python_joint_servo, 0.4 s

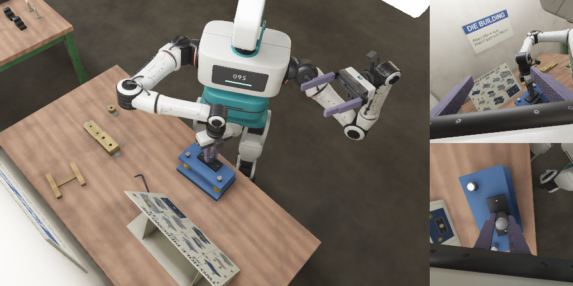R joints 98 24 -93 117 -86 88 -125, 358 -52 137, 5 -2 -100, -61 79 -5, 26. L joints 30 54 51 130 -53 91 -8, 282 251 491, 51 -85 -15, -85 -47 -22, 128. Torso joints 398. Base. Camera 1023 2 1283, -54 -4 -84, -18 98 7
right.servo_j([1.709, 0.410, -1.631, 2.035, -1.506, 1.533, -2.178])
right.gripper.move(0.026)
left.servo_j([0.526, 0.937, 0.887, 2.265, -0.919, 1.586, -0.131])
left.gripper.move(0.128)
torso.move(0.398)
base.move(0.000, 0.000, 0.000)

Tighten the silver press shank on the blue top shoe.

right.servo_j([1.732, 0.404, -1.655, 2.028, -1.489, 1.512, -1.326])
right.gripper.move(0.000)
left.servo_j([0.525, 0.937, 0.888, 2.264, -0.919, 1.588, -0.132])
